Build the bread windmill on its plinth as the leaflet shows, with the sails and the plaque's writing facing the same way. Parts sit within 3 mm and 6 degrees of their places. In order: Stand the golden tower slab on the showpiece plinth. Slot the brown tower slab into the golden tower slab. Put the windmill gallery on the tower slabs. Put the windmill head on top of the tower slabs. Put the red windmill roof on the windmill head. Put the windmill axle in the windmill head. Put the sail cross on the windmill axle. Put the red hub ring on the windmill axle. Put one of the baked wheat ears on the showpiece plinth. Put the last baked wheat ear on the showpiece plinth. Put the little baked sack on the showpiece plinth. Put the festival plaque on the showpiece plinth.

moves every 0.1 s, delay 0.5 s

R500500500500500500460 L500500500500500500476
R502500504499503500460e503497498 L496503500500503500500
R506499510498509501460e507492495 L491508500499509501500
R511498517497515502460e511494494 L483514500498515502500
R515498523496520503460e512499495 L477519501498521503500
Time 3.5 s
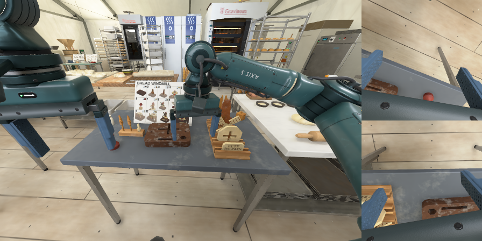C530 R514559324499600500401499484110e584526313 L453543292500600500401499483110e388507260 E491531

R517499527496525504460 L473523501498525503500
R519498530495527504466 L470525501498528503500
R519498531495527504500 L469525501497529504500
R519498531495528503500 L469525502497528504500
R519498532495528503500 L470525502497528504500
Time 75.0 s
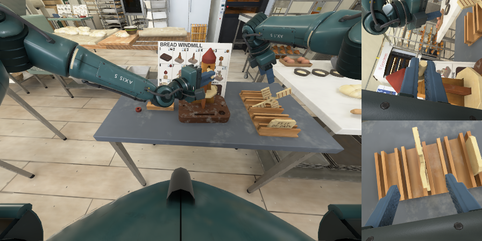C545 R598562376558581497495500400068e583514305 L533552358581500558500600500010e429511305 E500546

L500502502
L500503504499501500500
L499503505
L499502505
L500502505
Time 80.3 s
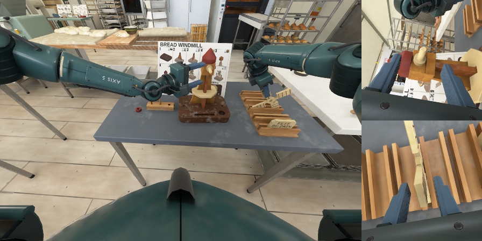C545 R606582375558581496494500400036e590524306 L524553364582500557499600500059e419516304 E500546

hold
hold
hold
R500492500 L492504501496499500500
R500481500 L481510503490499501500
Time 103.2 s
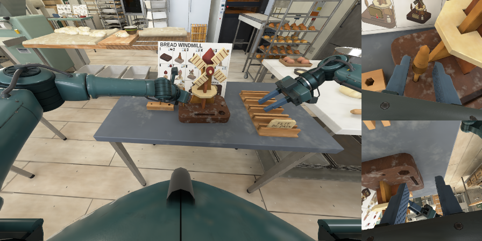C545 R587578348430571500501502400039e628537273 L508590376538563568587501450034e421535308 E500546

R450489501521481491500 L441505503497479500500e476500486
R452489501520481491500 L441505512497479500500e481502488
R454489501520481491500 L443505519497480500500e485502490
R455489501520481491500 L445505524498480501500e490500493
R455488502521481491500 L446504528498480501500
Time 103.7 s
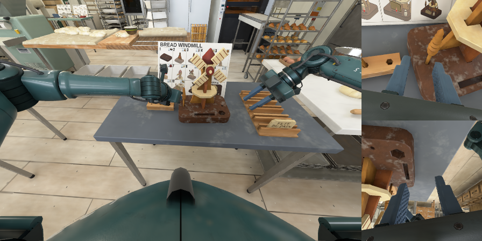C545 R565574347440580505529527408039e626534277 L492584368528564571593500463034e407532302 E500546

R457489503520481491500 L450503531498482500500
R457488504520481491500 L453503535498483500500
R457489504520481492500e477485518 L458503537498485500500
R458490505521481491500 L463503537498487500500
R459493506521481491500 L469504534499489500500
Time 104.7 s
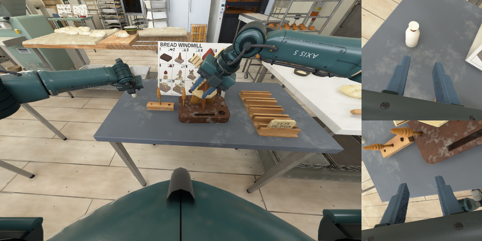C545 R515562350457584534587548490039e603522298 L437589396479571567595500530034e405536301 E500546

R468530532520481491500e469515514
R470531532519483492500e469516512
R472530530518485493500e470518510
R480524524512490495500
R487518517505496498500
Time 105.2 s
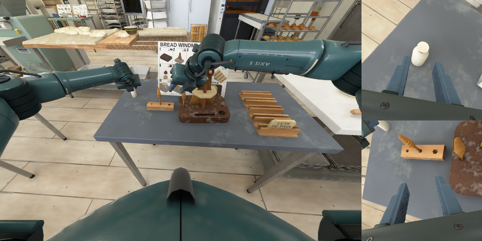C545 R494568361456575550588527539039e586525307 L433593403476571566594500534034e409538303 E500546

R494510510
hold
hold
R501500500500500500500
hold
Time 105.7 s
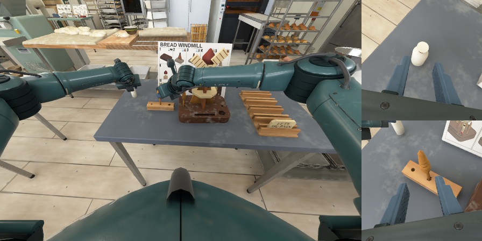C545 R480583376451565558576500565039e572533312 L433593403476571567594500534034e409538303 E500546

hold
R509501494 L506499492500503500506
R519502487 L515498482499507500500e489492494
R529503480 L524496473499511499500
R536504476 L531495467499515498500
R543505474e546500484 L537495463499518498500
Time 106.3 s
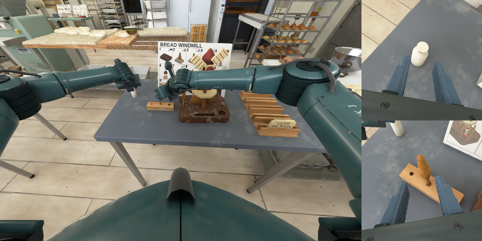C545 R479584378451565558576500565039e571534312 L433593403476571567594500534034e409538303 E500546

R547505474e548498479 L541494462500520498500
R550504477e548500475 L546493463501521498500
R551502481e546499471 L548492467502522497500
R553501485e544495467 L551491471504523497500
R554500488e539495465 L553491474505524497500
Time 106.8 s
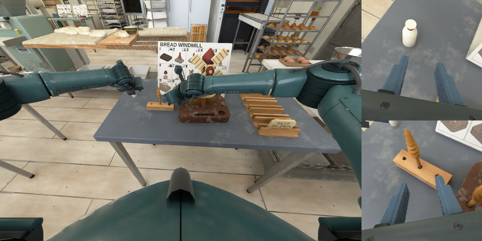C545 R493586368451565558576500565039e590534307 L444591390491572569599498515040e399534297 E500546

R554499491e537494462 L556489481507525497500
R555499493e532494461 L558490488509525496500
R553499495e528495461 L553492498509521496500
R553498496e524497461 L546493505509518497500
R550498496 L532499509506511498500
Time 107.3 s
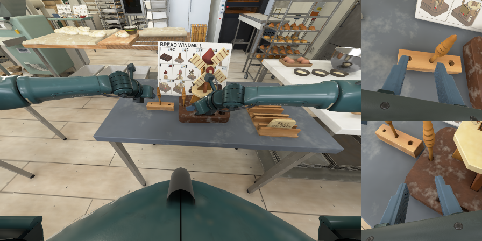C545 R521587357451565558576500565039e615532290 L471586371523568570596494474040e396533294 E500546

R548498497 L519506511503504499500
R545498498 L508504507501501499500
R546498498
R549498499
R551498499
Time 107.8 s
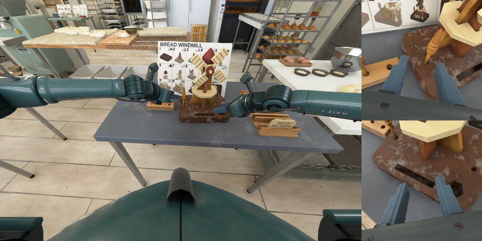C545 R551586353451565558576500565039e630531268 L499581369554555564578496437040e405535301 E500546

R553498500
R554497501
R550497501
R544498501
R535498501
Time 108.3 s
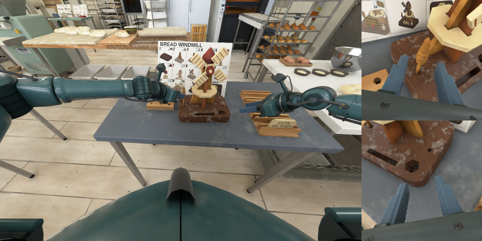C545 R578584352451565558576500565039e636536252 L502582371556554564577496436040e407536302 E500546

R523499501
R512500500
hold
hold
hold
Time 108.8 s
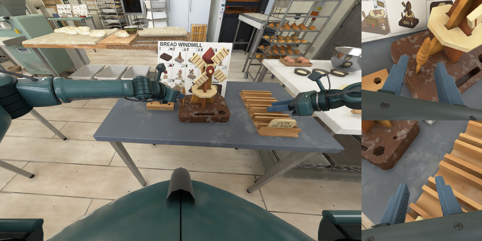C545 R604583352450564558576500565039e637538246 L502582371556554564577496436040e407536302 E500546

hold
L504505504
L508510508
L511512511
L512510512
L510509511e515502507
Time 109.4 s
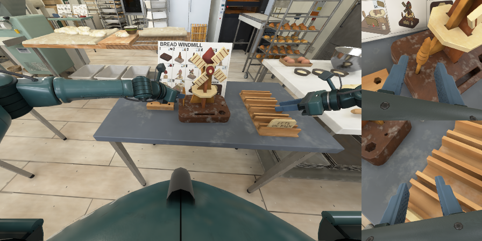C545 R609582352450565558576500565039e637538246 L502582371556554564577496436040e407536302 E500546

L508508510
L505504506
hold
hold
hold
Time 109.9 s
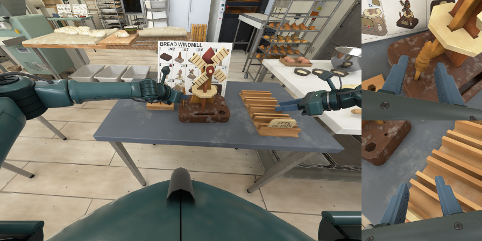C545 R609583352450565558576500565039e637537246 L507588376556554563577496436040e414539305 E500546

hold
L500501500500500500460
hold
L500500500
hold
hold
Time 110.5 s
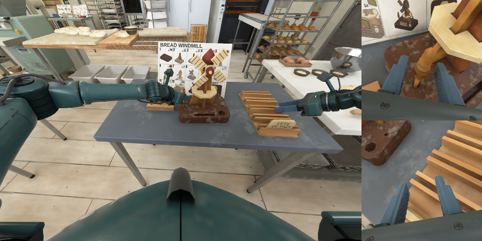C545 R609583352450565558576500565039e637538246 L509590378556554564577496436040e416541306 E500546

hold
hold
hold
L500500499501500500500
L501499497504500500500
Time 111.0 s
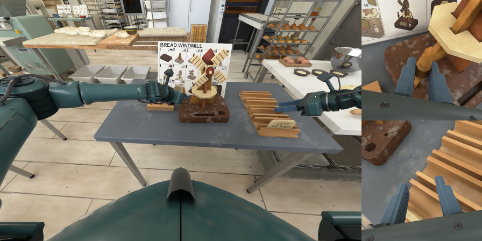C545 R609583352450565558576500565039e637538246 L509590378556554563577496436018e416541306 E500546

L501498496506500500500
L501497497
L501498499502500500500
L501501499
L500504499
L500505499
hold
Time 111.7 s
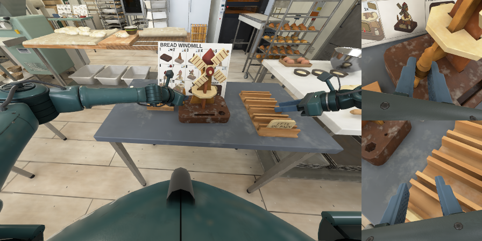C545 R609583352450565558576500565039e637538246 L509589377555550567577500436018e414545305 E500546

hold
L500500500500500500500
hold
hold
hold
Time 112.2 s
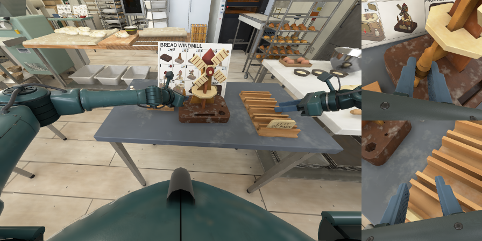C545 R609583352450565558576500565039e637538246 L509590377555549567577501436018e414546305 E500546

L500500500500500500516
hold
hold
hold
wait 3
R499500500 L499500499
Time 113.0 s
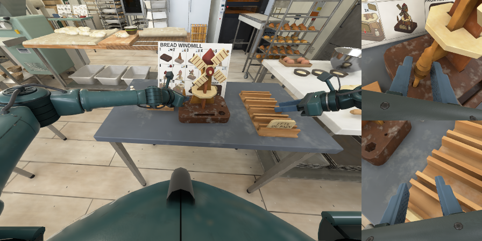C545 R609583352450565558576500565039e637538246 L509590377555549568577501436034e414546305 E500546

R489500500 L494496492499500500500
R477500501 L487492485
R463499501501500501500 L475490481499499500500
R454499501 L465494480499498500500e467492481
R447500500501500501500 L454501482498497501500
R444500501502500501500 L446507485497496501500
R444500500502500502500 L441511487497495501500e462496466
R447499500 L442512488497495502500e467494466
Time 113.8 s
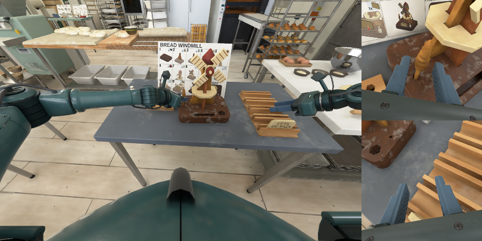C545 R599583353450564558576500565039e637538247 L503587371555549567577501436034e406545301 E500546

R451499500501500502500e492491525 L442511488497495502500e469494463
R454500500502500502500 L441511487497495501500e472494461
R457500500 L442510487497495501500
R458501500501500501500 L443511487497495502500
R457501501501500502500 L445510488497495502500
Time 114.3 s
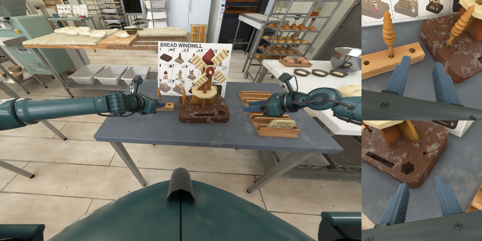C545 R570583353449562560576500565039e635536257 L474590362548553569582500443034e386542285 E500546

R456501501501500502500 L452508489497496501500
R451501502501500501500e480508534 L463507492498497501500
R446500503502500502500e472511537 L475505495499498501500e495497486
R443500506502501502500e468512541 L487503498
R445500510502501502500e464513538 L496500500499499500500
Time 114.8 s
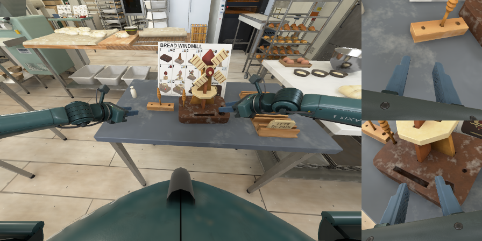C545 R545584353447559562576500565039e629534272 L442596355540558571587499451034e374540263 E500546

R446500515502500502500e459514536 L500500500
R447500520502500502500e457509533 L501500500500500500500
R449500525502500501500
R453499528502500501500
R456500529502500502500 L500499500
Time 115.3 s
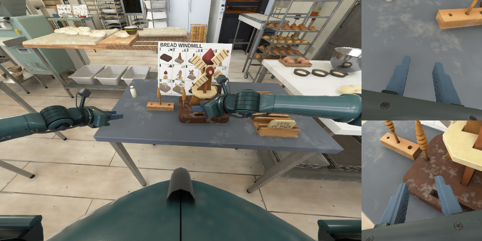C545 R516584357446555564576500565039e613540293 L430598352537560571589499454034e371538255 E500546

R462502527e459503515
R474505522e468501510
R485506516501500500500e480504505
R494505509e491502502
hold
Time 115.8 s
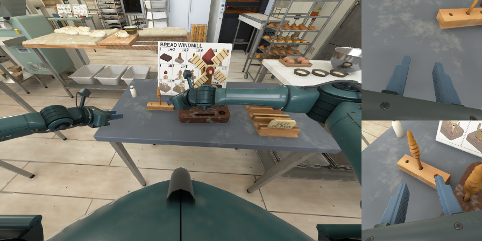C545 R488584370444551565576500565039e587544308 L430598352537560571589499454034e371538255 E500546

R501500501
hold
hold
hold
R498502507 L500500500500500500522
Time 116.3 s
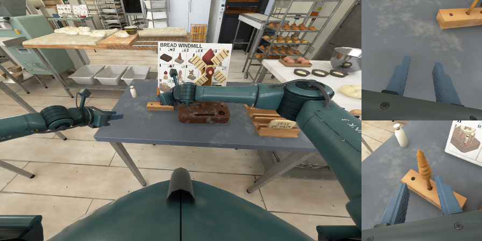C545 R480586377444551566576500565039e577545311 L430598352537560571589499454034e371538255 E500546

R495504514501501500500
R491508516
R489510516
R489510514
R491508511
R495504506
R498501502
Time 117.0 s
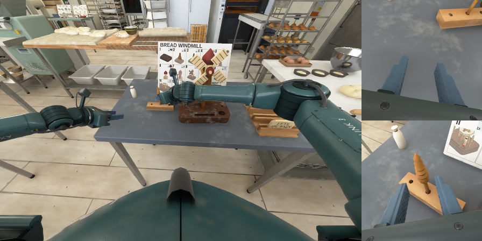C545 R478587381445550566577500564039e573546311 L430598352537560571589499454049e371538255 E500546

hold
hold
R500500500500500500460
hold
hold
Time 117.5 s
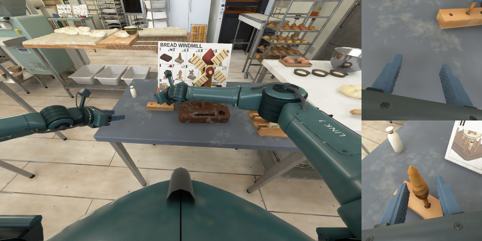C545 R474591387445550567577500564039e566548312 L430598352537560570589499454056e371538255 E500546

hold
hold
hold
R500494500
R500483500
R503473498e507479501
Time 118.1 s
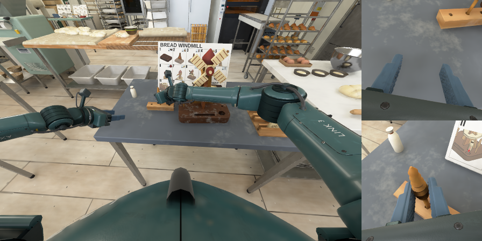C545 R474591387445550566577500564018e566548312 L430598352537560570589499454056e371538255 E500546

R509469493
R520473484500501500500
R534482471500502500500
R543489464e552494486
R548492463499502500500e554495481
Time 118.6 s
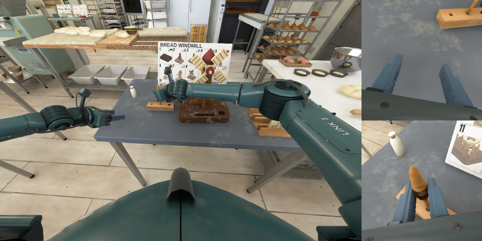C545 R474585387445550567577500564018e567543312 L430598352537560570589499454056e371538255 E500546

R551494468499502500500e554497476
R554497475500502500500e550497472
R558499483500502500500e549496467
R560501491499502500500e545497464
R562503498499503500500e539496463
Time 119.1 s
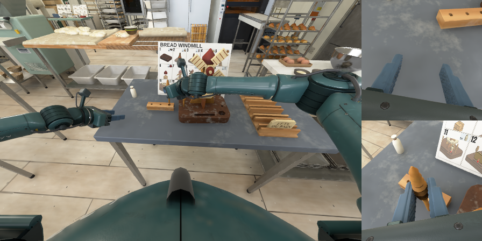C545 R493575371447550568579500562018e591538306 L430598352537560571589499454056e371538255 E500546

R562505504500503500500e535495462
R561505508500503500500e529495464
R560505511500503500500e522494468
R552505519500503500500
R541504529500505500500
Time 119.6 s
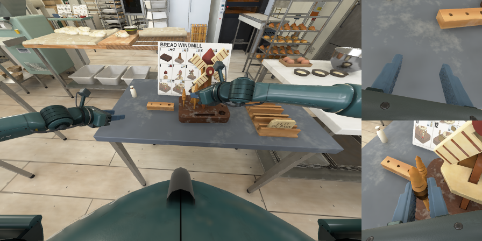C545 R525574363450550570581500558018e617536288 L430598352537560571589499454056e371538255 E500546

R526505531500505500500
R511510522
R502510512500501500500
R500505505500501500500
R500501501
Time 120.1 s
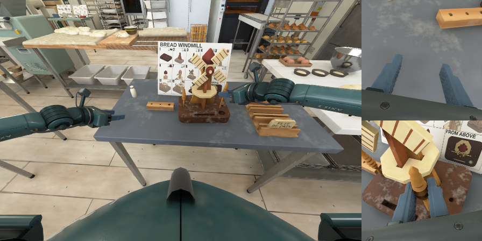C545 R554576372454550574585500553018e626533276 L430597352537560571589499454056e371538255 E500546

hold
hold
R500501500
R501503501
R501504502501500500500
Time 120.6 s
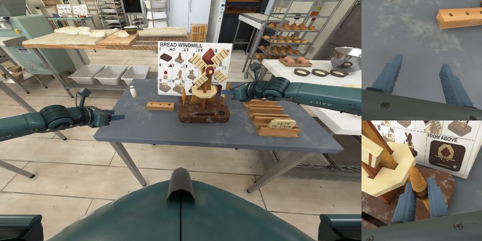C545 R557580379456550575586501550018e624534279 L430597352537560571589499454056e371538255 E500546

R501505502
R501505502
R501505501
R500506500
R500506500
R500505500
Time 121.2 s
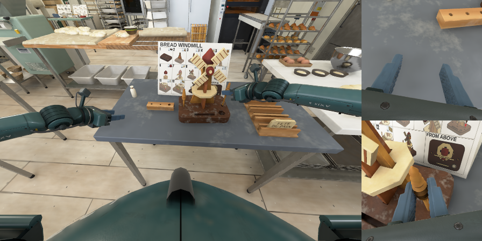C545 R558581379456549575586500550018e624535279 L430598352537560570589499454056e371538255 E500546

R500505500
R501506499
R501506499e500501501
R501506500e499500501
R501506500e499502501
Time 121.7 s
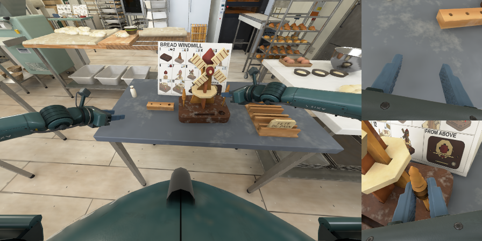C545 R558584379456549575586500550018e624537280 L430597352537560570589499454056e371538255 E500546

R501506500e499503501
R501506499e499503501
R501504499
hold
hold
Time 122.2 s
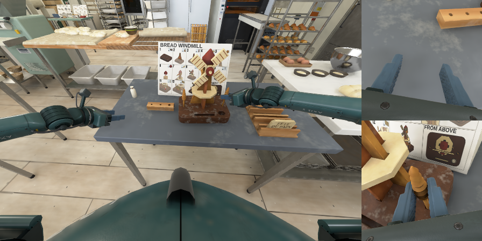C545 R558588379456549575586500550018e624539280 L430598352537560570589499454056e371538255 E500546

R501503499499500499516
hold
hold
R500499500500500500500
hold
hold
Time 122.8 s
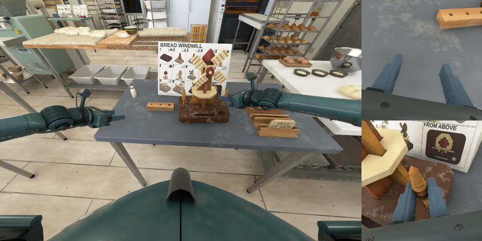C545 R558589380456548576586500550018e624540280 L430598352537560571589499454056e371538255 E500546

hold
hold
R504495493500500500540 L500498510499497500500
R510490484500500500540 L500496521498494501500
R517487477500502500540 L500494532498491501500
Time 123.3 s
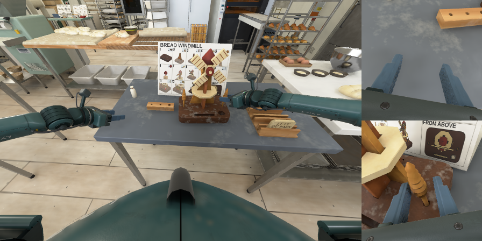C545 R558590379456549575586500550034e624540280 L430598352537560570589499454056e371538255 E500546

R523488472498504500540 L499492540497488501500e516494536
R532494467496508499540 L499491547496486501500e521492543
R540500465494512498540 L499489551496485502500e526493545
R544502464493514499540 L500490551496484502500e530494544
R544502464493515499500 L499490551496484501500e534493542
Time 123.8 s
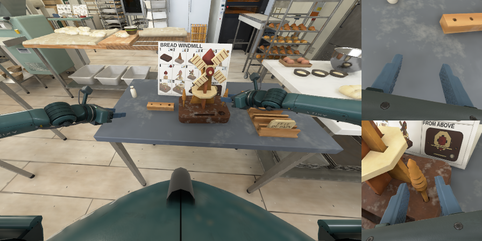C545 R562587374457549576587500550048e628538273 L430597359532562571592499460056e373538263 E500546

R545503463493515498500 L499492547497486501500e535496538
R545503464493514498500 L499495540497489502500e534498532
R544502464493514498500 L499503528498493501500
R544503463493515498500 L500508518
R542504466494514498500 L499507509
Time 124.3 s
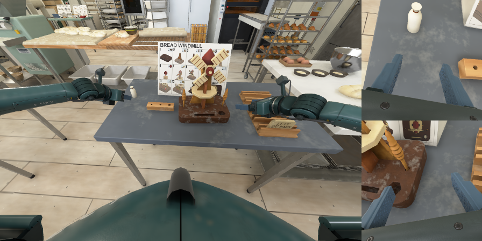C545 R582585355473557578595502531093e637539249 L430592386511568572599499486056e388534287 E500546

R536505472494512499500
R523509488496507499500
R510512503498503499500
R504509506
hold
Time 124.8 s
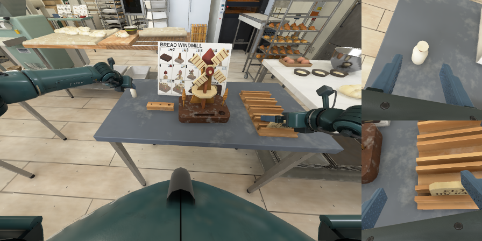C545 R606586335496567574600501504110e637541224 L430593402500571570600500500056e400535297 E500546

hold
hold
L500509505500499500500
L499517510
L500520514
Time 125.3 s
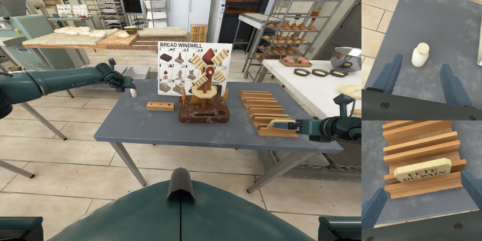C545 R615590331504571571600500495110e637541222 L430593402500571571600500500056e400535297 E500546

L500518517
L500517517
L500514514
L500509508
hold
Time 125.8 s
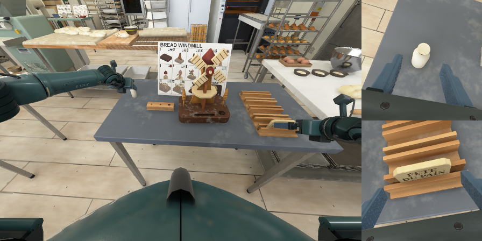C545 R615590331504571571600500495110e637541223 L429598405499571570600500501056e404538300 E500546

hold
hold
hold
hold
hold
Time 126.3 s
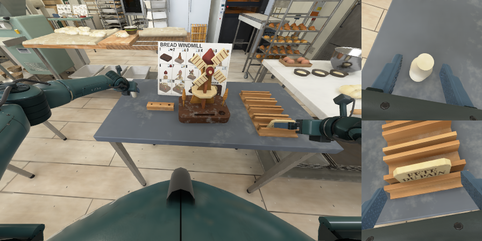C545 R615590331504571571600500495110e637541223 L429605412500571570600500501056e411544304 E500546

L499499501
hold
L500500500
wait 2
L500500500500500500460
L500500500500500500460
L500500500500500500460
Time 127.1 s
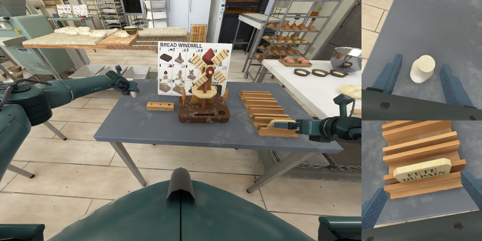C545 R615590331504571571600500495110e637541223 L429604412499571571600500501056e411544304 E500546

L500500500500500500460
L500500500500500500463
hold
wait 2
L501494499
L502484498
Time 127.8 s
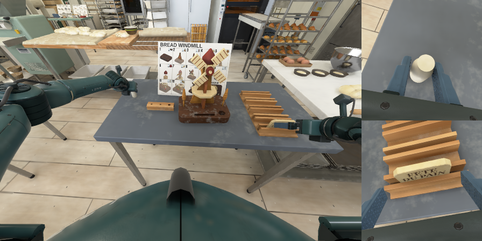C545 R615590331504571571600500495110e637541223 L429604412499571571600500501028e411544304 E500546

L510478492500502500500
L526479481500506500500
L537484471500508500500
L544487466500509500500e486484491
L548490465500509500500e492485494
L550492465499509500500e497488497
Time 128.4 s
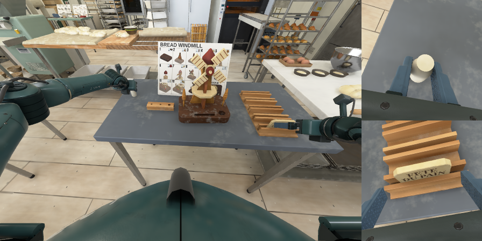C545 R615590331504571571600500495110e637541223 L430600411500571571600500500028e409540303 E500546

Re499504500 L550493467499509500500
L552494469500509499500
L553496470500508499500
L553497471500508500500
L554498472500508500500e520497511
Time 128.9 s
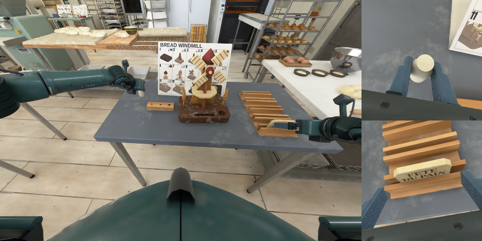C545 R615590331504571571600500495110e637541223 L452592395510570570599500485028e403532299 E500546

L554498473500507500500e524495512
L554498473499507500500e528498513
L554498473500508500500e529498512
L554499473500508500500
L555498473500507500500
